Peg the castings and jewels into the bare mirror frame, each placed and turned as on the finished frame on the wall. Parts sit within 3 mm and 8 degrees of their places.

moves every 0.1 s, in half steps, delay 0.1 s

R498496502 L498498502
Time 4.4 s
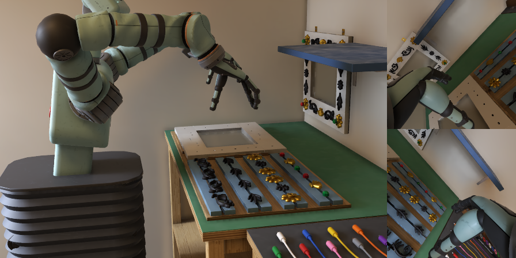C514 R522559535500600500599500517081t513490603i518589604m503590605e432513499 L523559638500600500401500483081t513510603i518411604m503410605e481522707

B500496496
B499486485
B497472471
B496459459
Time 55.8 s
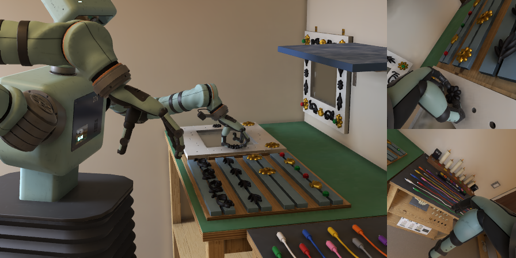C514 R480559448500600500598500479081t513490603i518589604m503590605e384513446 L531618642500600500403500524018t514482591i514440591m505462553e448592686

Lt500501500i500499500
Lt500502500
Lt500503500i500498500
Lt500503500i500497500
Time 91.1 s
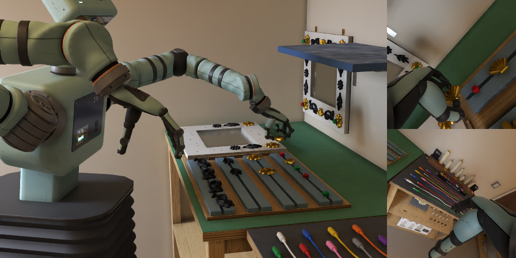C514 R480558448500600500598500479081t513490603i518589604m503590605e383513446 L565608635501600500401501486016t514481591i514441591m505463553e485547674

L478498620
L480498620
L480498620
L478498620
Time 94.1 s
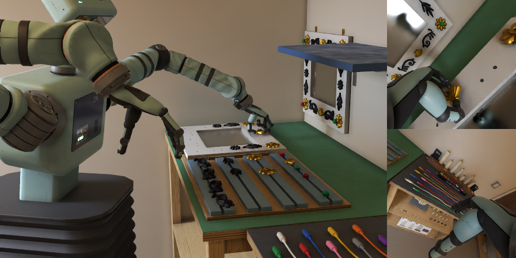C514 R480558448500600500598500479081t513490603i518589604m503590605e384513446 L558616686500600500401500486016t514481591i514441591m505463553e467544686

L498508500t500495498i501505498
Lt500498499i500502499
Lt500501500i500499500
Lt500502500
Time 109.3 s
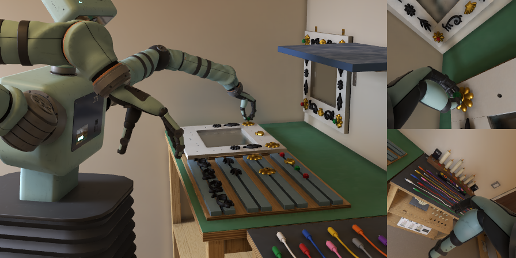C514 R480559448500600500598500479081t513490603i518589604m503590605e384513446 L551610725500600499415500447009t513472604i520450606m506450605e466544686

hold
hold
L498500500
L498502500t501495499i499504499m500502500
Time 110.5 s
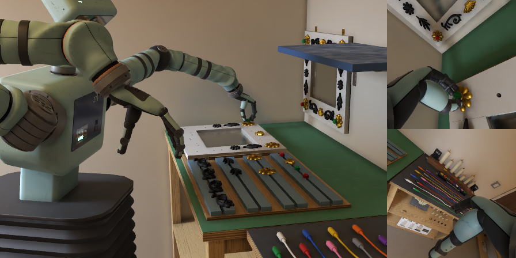C514 R480558448500600500598500479081t513490603i518589604m503590605e383513446 L551611725500600499415500447018t513476604i520446606m506446605e467545686

hold
hold
Lt500501500
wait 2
L499480494
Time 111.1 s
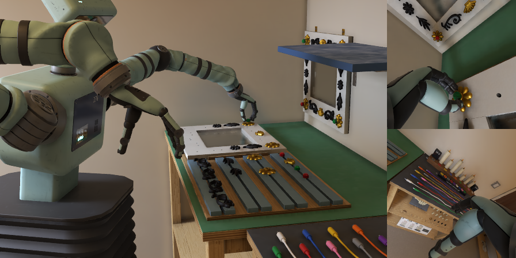C514 R480558448500600500598500479081t513490603i518589604m503590605e383513446 L551611725500600499415500447021t512477604i520443605m506444605e467545686

L501464484500502500500
L506462452500508500500
L510470418500512500500
L515480397498516498500
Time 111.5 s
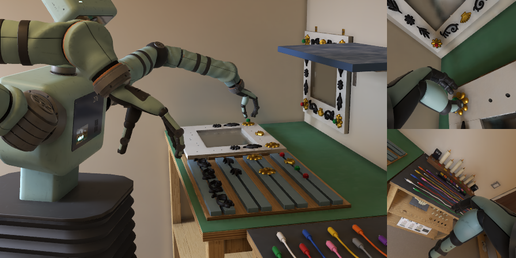C514 R480558448500600500598500479081t513490603i518589604m503590605e383513446 L553606718500600500413500450021t512478604i520443605m506444605e465542686

L517492385498518500500
L516496381500518500500
L518496381500518500500
L518498383498518500500
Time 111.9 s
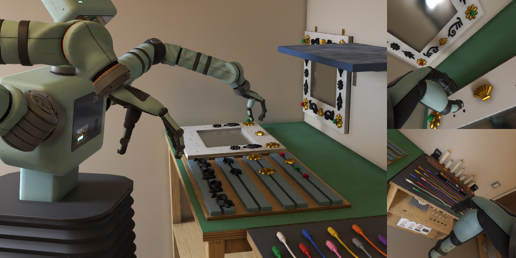C514 R480558448500600500598500479081t513490603i518589604m503590605e384513446 L556604693500600500407500462021t512478604i520443605m506444605e463539686

L518498383498518500500
L516496383500518500500
L516496383500518502500
L518496383498518500500
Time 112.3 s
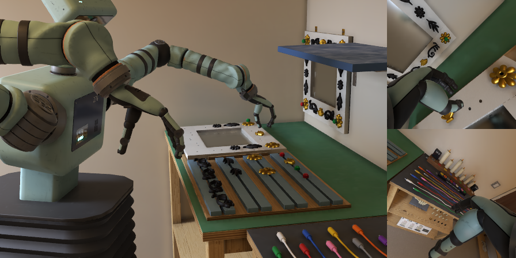C514 R480558448500600500598500479081t513490603i518589604m503590605e383513446 L561604664500600500403500477021t512478604i520443605m506444605e470541683

L518498383498518500500e548508473
L518498383500518500500e553512470
L517496385500518500500e554518466
L517498385500518500500e555520462
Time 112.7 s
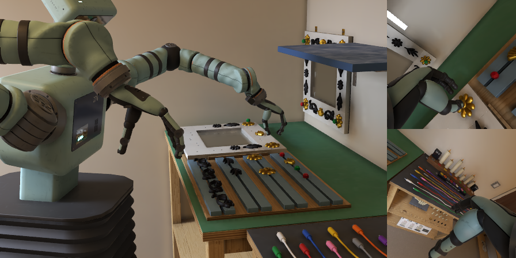C514 R480558448500600500598500479081t513490603i518589604m503590605e383513446 L564604641500600500401500489021t512478604i520443605m506444605e478543679

L517496385500518500500e559516453
L518496383500518500500
L517496385498518500500
L515498385498518500500
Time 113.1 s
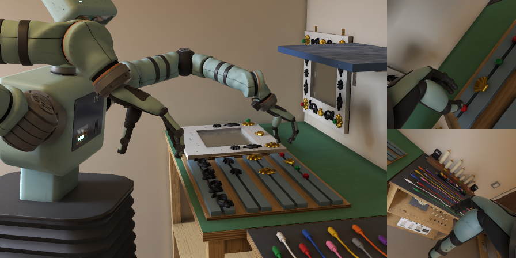C514 R480559447500600500598500479081t513490603i518589604m503590605e383513446 L569604612499600500400499504021t512478604i520443605m506444605e493548665

L515496385500518498500
L517496385500518498500
L517500387498518500500
L515506395498516500500
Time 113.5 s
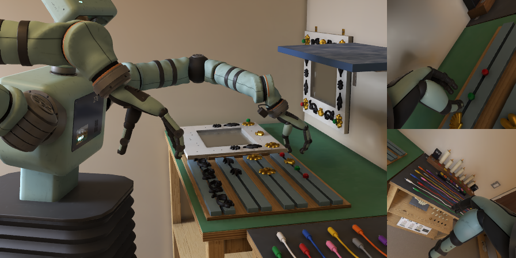C514 R480559447500600500598500479081t513490603i518589604m503590605e383513446 L572604589499600501401499516021t512478604i520443605m506444605e502551653

L512516411500514498500e529516426
L507524446498510498500
L502528480
L498518498
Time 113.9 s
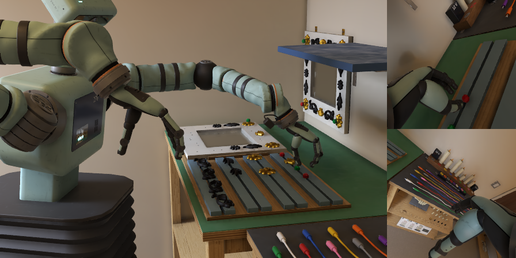C514 R480559447500600500598500479081t513490603i518589604m503590605e383513446 L574609573500600500403500525021t512478604i520443605m506444605e508554639

hold
hold
hold
hold
hold
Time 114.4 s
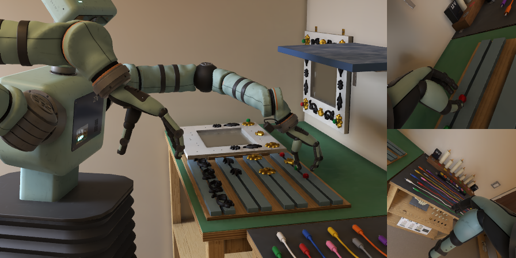C514 R480559447500600500598500479081t513490603i518589604m503590605e383513446 L574611572500600500403500525021t512478604i520443605m506444605e508556638

L499498504
L499498506
hold
hold
hold
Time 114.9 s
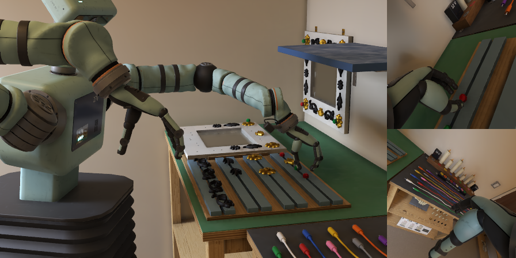C514 R480559447500600500598500479081t513490603i518589604m503590605e383513446 L575611573500600500403500525021t512478604i520443605m506444605e508556639

L498508502
L498516500
L498518500
L498514502
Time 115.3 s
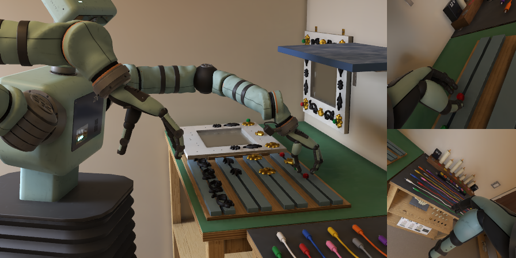C514 R480559447500600500598500479081t513490603i518589604m503590605e383513446 L575613573500600500403500525021t512478604i520443605m506444605e508557638

L498510502
L498504502
L498500502
hold
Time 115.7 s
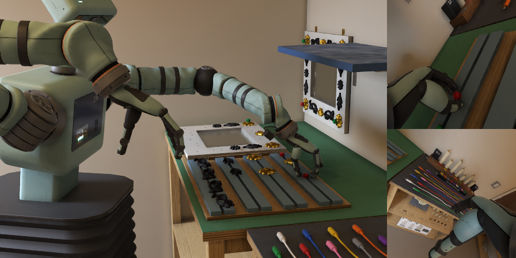C514 R480559447500600500598500479081t513490603i518589604m503590605e383513446 L574616573500600500403500525021t512478604i520443605m506444605e508559638

Lt500495500i500504500m500505500
hold
Li500504500m500505500
L500498502t500496500i499504500m500505500
Lt500496500i500504500m500505500
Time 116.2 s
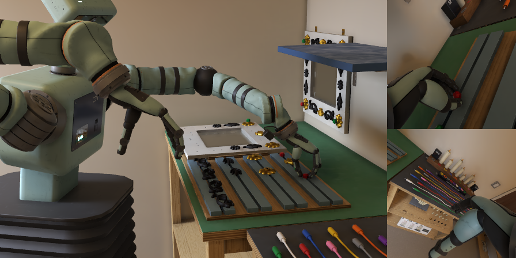C514 R480559447500600500598500479081t513490603i518589604m503590605e383513446 L575616573500600500403500525013t513474605i520448605m506449605e508559638

Lt500501500i500505500m500503500
Lt500497499i500501500m499501499
Lt501492497i499502499m499503498
Lt501490497
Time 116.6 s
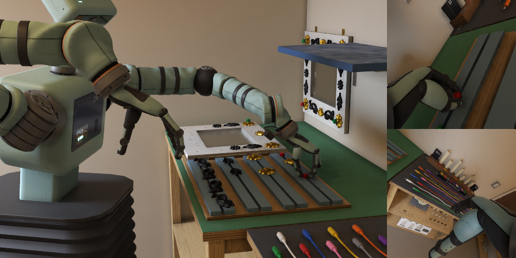C514 R480559447500600500598500479081t513490603i518589604m503590605e383513446 L575616573500600500403500525010t513473604i520449605m505451605e508559638

Li499503499m500504499
L498496502i499504499
L498494502
L498492502m500504498
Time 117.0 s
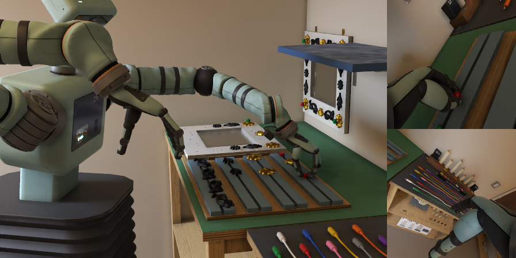C514 R480559447500600500598500479081t513490603i518589604m503590605e383513446 L575616573500600500403500525009t513472604i520449605m505451606e508559638

L498490502
hold
hold
hold
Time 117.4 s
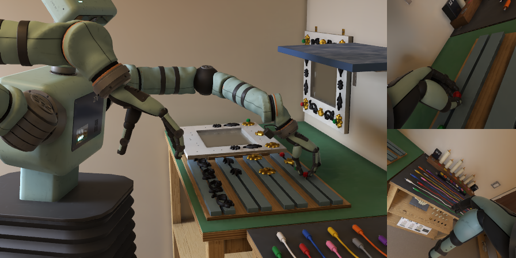C514 R480559447500600500598500479081t513490603i518589604m503590605e383513446 L575615573500600500403500525009t513472604i520449605m505451605e508558638

L498478502
L498458510
L492450539
L485454573
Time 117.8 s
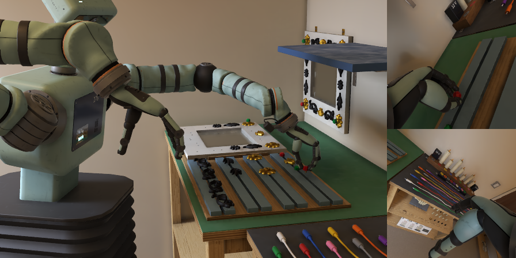C514 R480559447500600500598500479081t513490603i518589604m503590605e383513446 L574608576500600500403500525009t513472604i520449605m505451605e507554642

L482468598
L480486616
L480496620e451482580
L478498620t500493498
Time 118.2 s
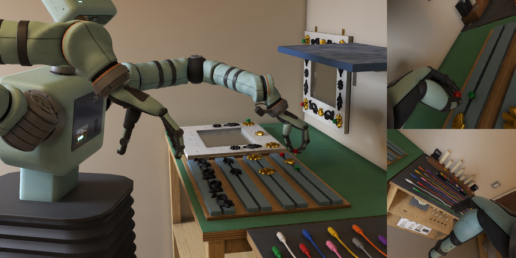C514 R480559448500600500598500479081t513490603i518589604m503590605e383513446 L570604600500600499403501525009t513472604i520449605m505451605e497550660

L478496618
L478498618
L480498618
L480498616500498500500
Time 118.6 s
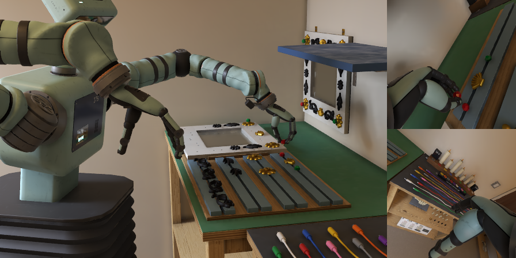C514 R480558447500600500598500479081t513490603i518589604m503590605e383513446 L566604626500600499403501525009t513472604i520449605m505451605e484547675

L480502608
L483506596
L489514565
L494520531
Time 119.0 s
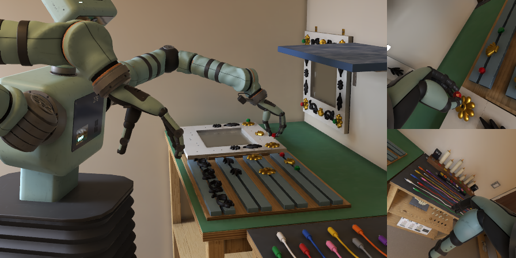C514 R480558448500600500598500479081t513490603i518589604m503590605e383513446 L564606645501600499403501524009t513472604i520449605m505451605e476545681

L496514511
hold
hold
hold
hold
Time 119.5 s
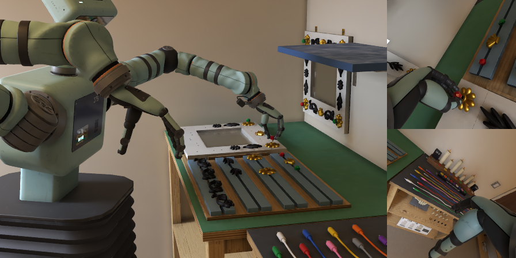C514 R480558448500600500598500479081t513490603i518589604m503590605e383513446 L563609648500600499403500524009t513472604i520449605m505451605e475545682

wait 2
L498498498t499493498
hold
L498496498
hold
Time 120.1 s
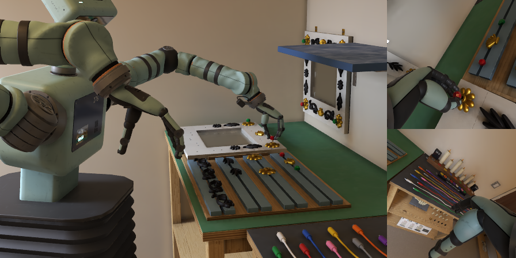C514 R480559448500600500598500479081t513490603i518589604m503590605e383513446 L563609647500600499403500524009t512472604i520449605m505451605e475546681

hold
L496500501500498500500
L496502501
L498504500
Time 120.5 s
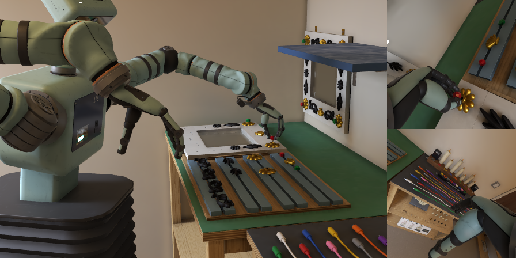C514 R480558448500600500598500479081t513490603i518589604m503590605e383513446 L563609647500600499403500523009t512472604i520450605m505451605e475546681

L498506500
hold
hold
hold
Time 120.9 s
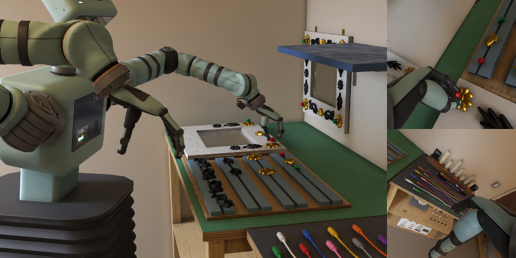C514 R480558448500600500598500479081t513490603i518589604m503590605e383513446 L563610647500600499403500523009t512472604i520450605m505451605e475546681

L498494500
L498492500
L498490500
L498488500
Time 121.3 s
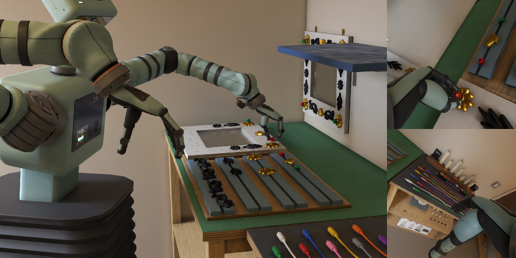C514 R480558448500600500598500479081t513490603i518589604m503590605e383513446 L563610647500600499403500523009t512472604i520450605m505451605e475546681

L498490500
hold
hold
L500500502500496502500
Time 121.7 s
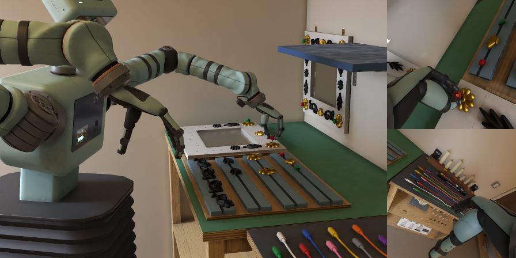C514 R480558448500600500598500479081t513490603i518589604m503590605e383513446 L563609647500600499403500523009t512472604i520450605m505451605e475546681

L500504502
L500502500
L498500500
L498502500
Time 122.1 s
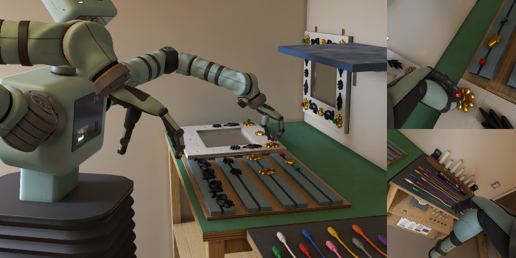C514 R480559448500600500598500479081t513490603i518589604m503590605e383513446 L563610647499600499402499522009t512472604i520450605m505451605e475546681

L498506500i499505498
hold
hold
hold
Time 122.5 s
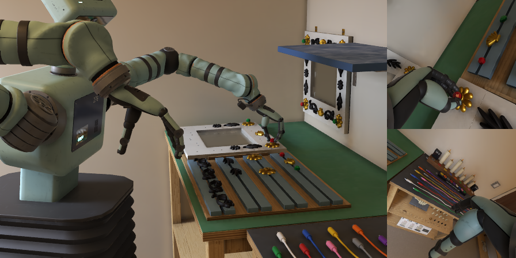C514 R480558448500600500598500479081t513490603i518589604m503590605e383513446 L563611647499600499402499522009t512472604i520450605m505451605e476547681

L498498502
Lt501495499i499503499m500503499
L498498500t500498500i500501500m500501500
Lt500501500i500499500m500499500
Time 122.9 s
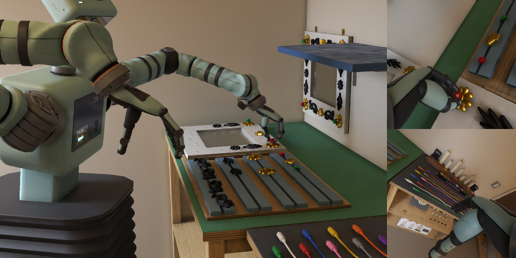C514 R480559448500600500598500479081t513490603i518589604m503590605e383513446 L563611648499600499402499522010t512473604i520450605m506451605e476547681

Lt500501500i500499500m500498500
Lt500502500i500498500m500498500
Lt500502500i500497500m500497500
Lt500503500i500497500m500497500
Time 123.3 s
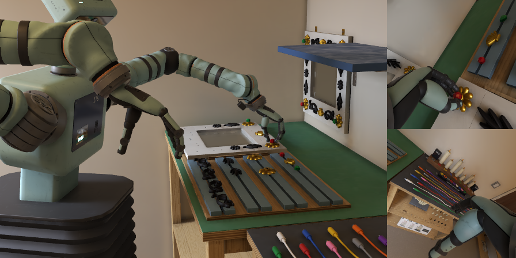C514 R480558448500600500598500479081t513490603i518589604m503590605e383513446 L563611647499600499402499522015t512475605i520448605m506449605e476547681

Lt500502500i500497500m500495500
Lt501501500
hold
Li500499500
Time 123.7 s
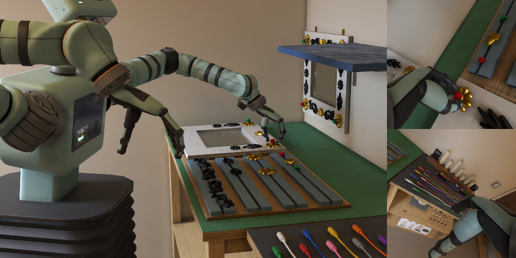C514 R480558448500600500598500479081t513490603i518589604m503590605e383513446 L563611647499600499402499522020t512477604i520444605m506444605e476547681

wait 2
R496492499 L498492500
R496482499e500482500 L498480502e500490500
R494468501e498464500 L496464501e496482499
R494454501498500498500e499456496 L496452501500498498500e496478499
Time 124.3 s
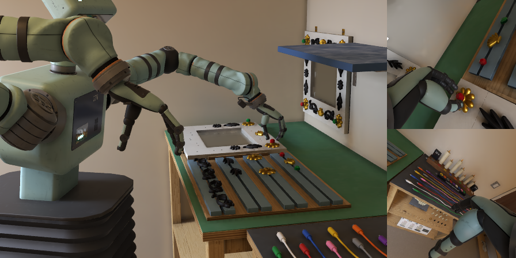C514 R480556447500600500598500479081t513490603i518589604m503590605e383512447 L563608648499600499402499522021t512477604i520444605m506444605e475546681

R494446501e501458494 L496446499e496476499
R496448501e504460493 L498448500e498474498
R500458500e504464491 L498458500e499476496
R500462498e504466489 L500462500e499476496
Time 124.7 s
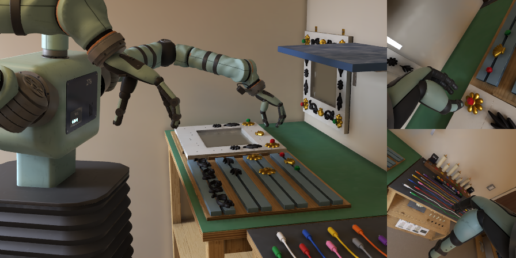C514 R479544448501600499598499479081t513490603i518589604m503590605e383500446 L563596648500600499402500521021t512477604i520444605m506444605e474538681

R498458498e502466490 L500458500e499474496
R498456500e504466491 L498456500e499472496
R498460502e504468491 L496460499e499474496
R498462500e504470489 L498462500e501474496
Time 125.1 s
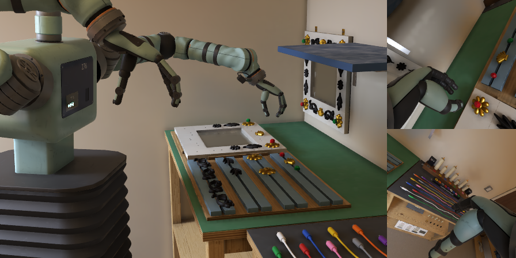C514 R480535448501600500598499479081t513490603i518589604m503590605e383493444 L563587648500600499402500521021t512477604i520444605m506444605e473532681

R498460500e504470489 L498460500e501474494
R500458500e506468489 L500458500e499474494
R500464500502500500500e506468489 L498464500e501478494
R498476500e506472491 L498476500500500502500e501484494
